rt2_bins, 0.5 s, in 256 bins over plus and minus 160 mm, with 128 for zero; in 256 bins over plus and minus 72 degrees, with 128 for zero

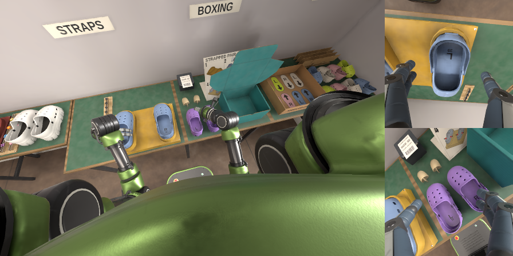R 447 -187 962, 54 -12 -84, -51 -84 -21, 105, tips 0 -62 145, 12 60 147, -12 60 147. L 432 330 948, 24 -1 -97, 1 100 0, 126, tips 0 72 146, 12 -71 147, -12 -71 147. Base. Camera 89 -14 1620, 39 -10 -92, -25 -97 0

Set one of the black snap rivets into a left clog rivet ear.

0 128 128 128 128 128 128 42 128 128 128 128 128 128 128 128 128 136 132 132 124 125 131 24 128 118 128 128 137 128 128 137 128 128 128 128
